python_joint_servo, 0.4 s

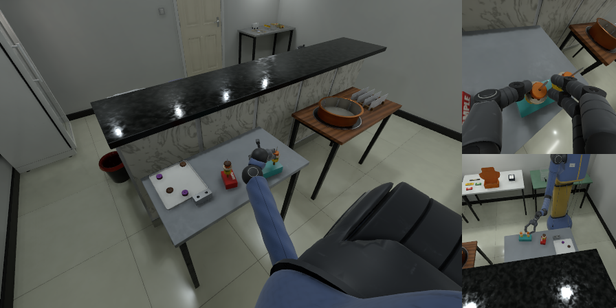R joints 4 9 23 104 39 -62 61, 683 -730 163, 45 -61 -65, -63 -74 25, 31, tips 0 -24 175, 15 31 178, -15 28 178. Torso joints 933. Base. Head -38 42. Camera 120 -59 955, 58 -46 -67, -62 -78 0
arm.servo_j([0.061, 0.163, 0.394, 1.818, 0.683, -1.083, 1.060])
arm.gripper.move(0.031)
arm.move_thumb(0.000, -0.024, 0.175)
arm.move_index(0.015, 0.031, 0.178)
arm.move_middle(-0.015, 0.028, 0.178)
torso.move(0.933)
base.move(0.000, 0.000, 0.000)
head.move(-0.671, 0.733)

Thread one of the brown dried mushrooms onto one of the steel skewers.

arm.servo_j([0.013, 0.162, 0.357, 1.900, 0.775, -1.112, 1.010])
arm.gripper.move(0.037)
arm.move_thumb(0.000, -0.030, 0.176)
arm.move_index(0.015, 0.029, 0.178)
arm.move_middle(-0.015, 0.030, 0.178)
